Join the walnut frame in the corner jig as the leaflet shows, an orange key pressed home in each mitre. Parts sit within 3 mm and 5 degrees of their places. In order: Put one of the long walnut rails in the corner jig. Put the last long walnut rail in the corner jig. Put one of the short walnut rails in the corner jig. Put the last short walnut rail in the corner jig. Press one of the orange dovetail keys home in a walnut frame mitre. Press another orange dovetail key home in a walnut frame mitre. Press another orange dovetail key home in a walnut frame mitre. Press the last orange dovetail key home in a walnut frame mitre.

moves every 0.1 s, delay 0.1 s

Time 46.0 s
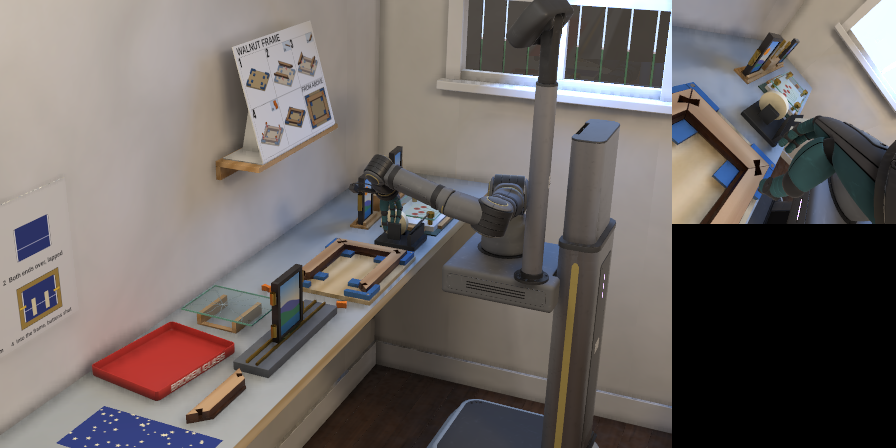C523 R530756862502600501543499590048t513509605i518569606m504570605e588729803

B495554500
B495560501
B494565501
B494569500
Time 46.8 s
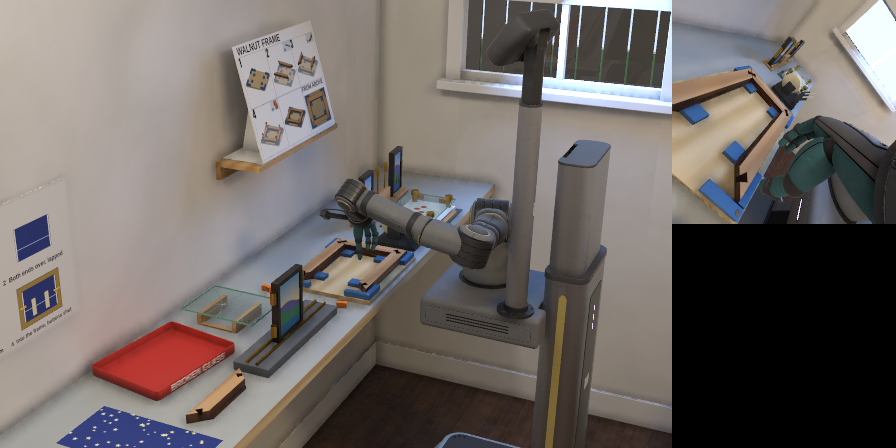C523 R510756811502600501543498590048t513509605i518569606m504570605e569729752

B494571501
B494568501
B494564500
B495559500
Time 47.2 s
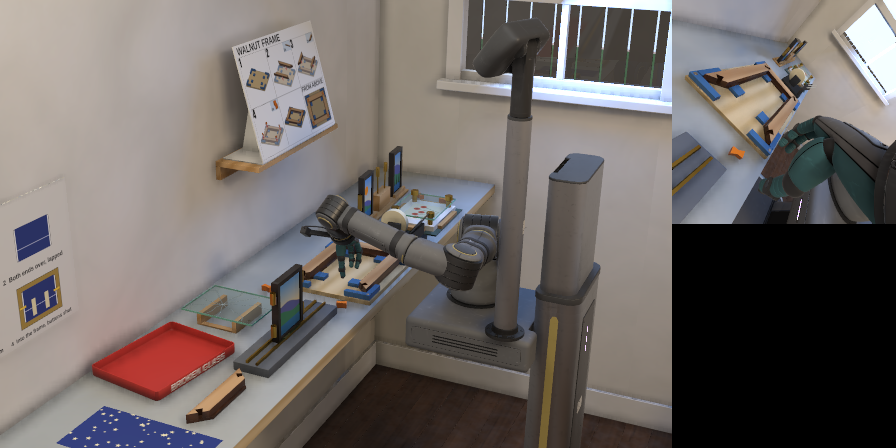C523 R499756784502600501543498590048t513509605i518569606m504570605e558729726

B495552500
B496545500
B497537500
B498528500
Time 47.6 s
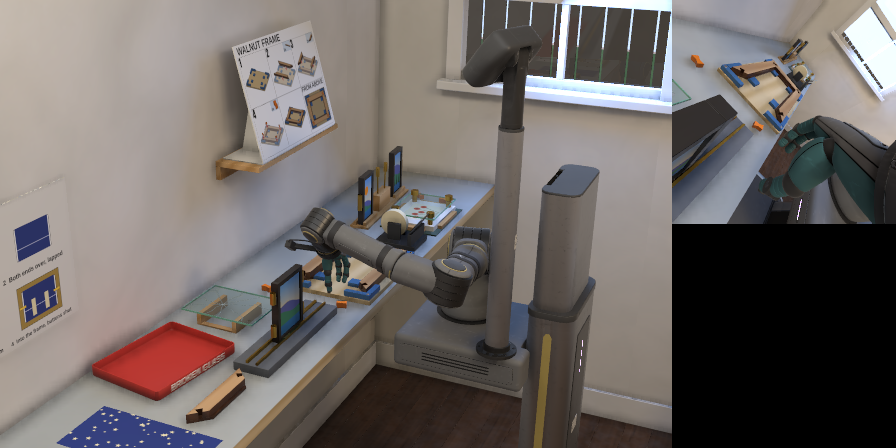C523 R492756766502600501543498590048t513509605i518569606m504570605e551729708

B498519500
B499510500
hold
hold
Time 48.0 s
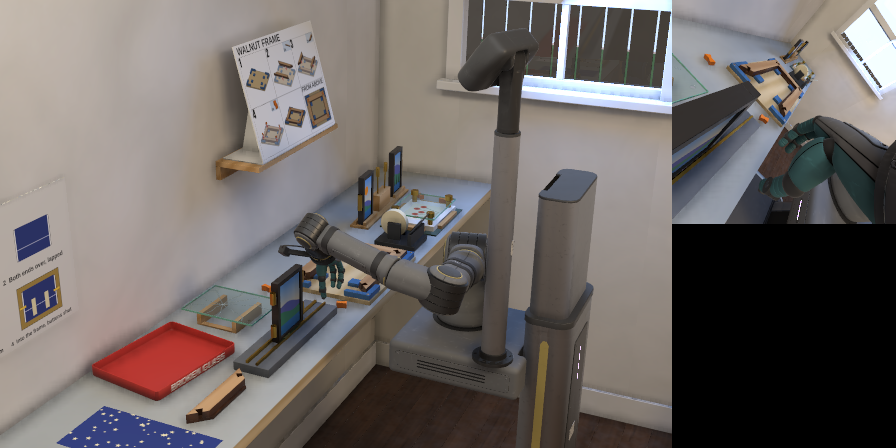C523 R490756761502600501543498590048t513509605i518569606m504570605e549729703

hold
hold
Re501497500
Re506480501
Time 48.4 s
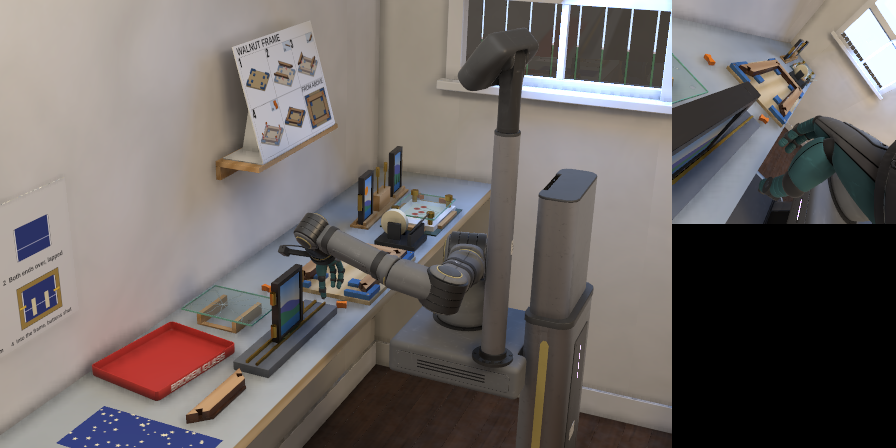C523 R490756761502600501543498590048t513509605i518569606m504570605e549729703

Re510463504
Re512448509
Re513445513
Re511444518
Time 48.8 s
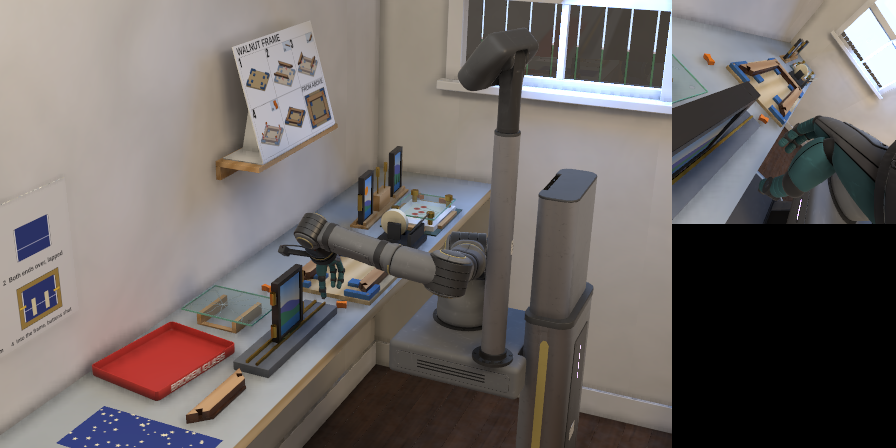C523 R491756762502600501543499590048t513509605i518569606m504570605e552716705

Re509446523
Re507448527
Re505451531
Re503454535
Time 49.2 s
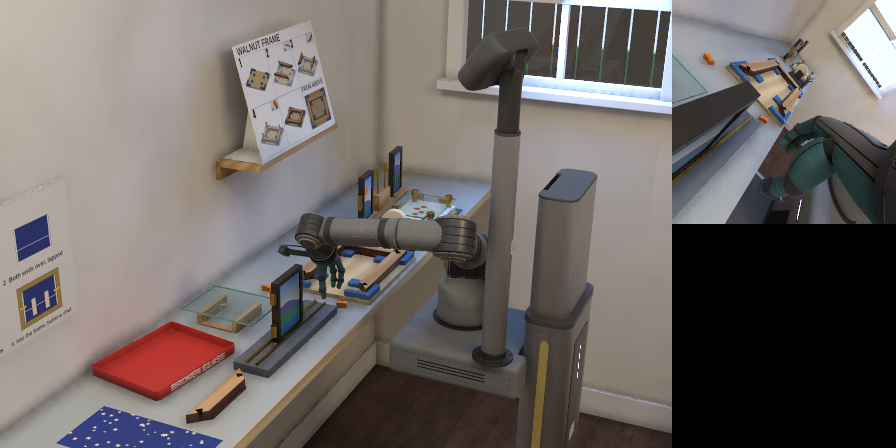C523 R491756762502600501543498590048t513509605i518569606m504570605e555699713

Re501457538
Re499462539
R497499492500497501500e500473529
R493499481500494501500e502487515
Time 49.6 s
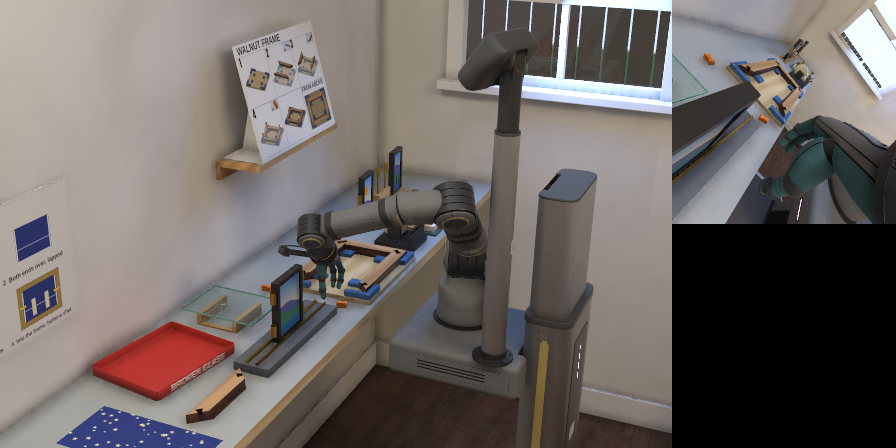C523 R490756761502600501543498590048t513509605i518569606m504570605e555687724

R487499462500487502500
R482500445501479503500
R477500433501471504500e509504492
R474501428500465505500e505499500
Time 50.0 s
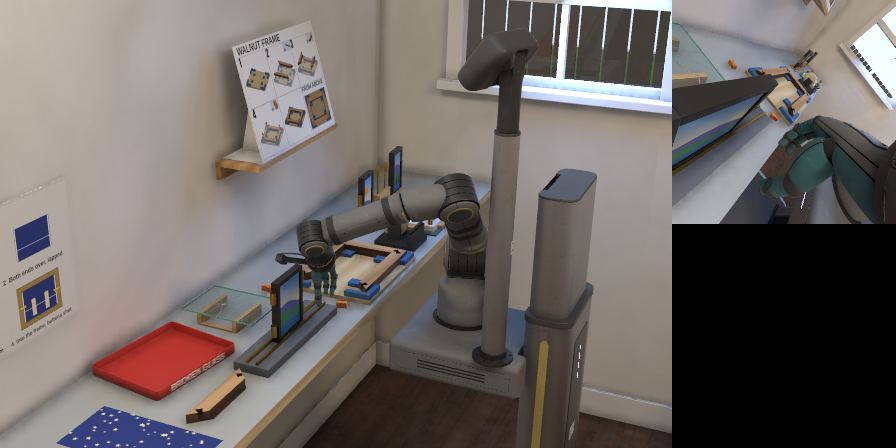C523 R485756747499600502525498597048t513509605i518569606m504570605e557687723

R470503428499461505500e502498502
R466504429498458506500e498500501
R461505433498456506500e495504497
R456507437497455506500
